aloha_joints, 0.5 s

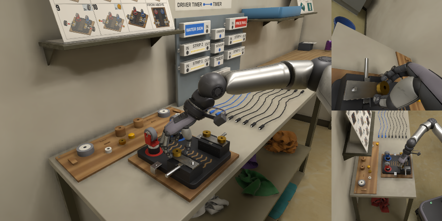R joints 150 80 33 122 -88 -52 11, 446 -222 75, -2 0 -100, 88 48 -2, 29, tips 12 19 104, 20 60 105, 5 60 106, -8 34 55. Torso joints 704. Base. Camera 247 249 426, 40 -82 -40, -91 -42 -5
[2.612, 1.402, 0.582, 2.137, -1.529, -0.916, 0.196, 0.36, 0.012, 0.019, 0.104, 0.020, 0.060, 0.105, 0.005, 0.060, 0.106, -0.008, 0.034, 0.055, 0.704, 0.000, 0.000, 0.000]

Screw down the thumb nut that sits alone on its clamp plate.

[2.237, 1.096, 0.801, 1.619, -0.635, -1.296, -1.490, 0.36, 0.012, 0.019, 0.104, 0.020, 0.059, 0.105, 0.005, 0.060, 0.106, -0.008, 0.034, 0.055, 0.704, 0.000, 0.000, 0.000]
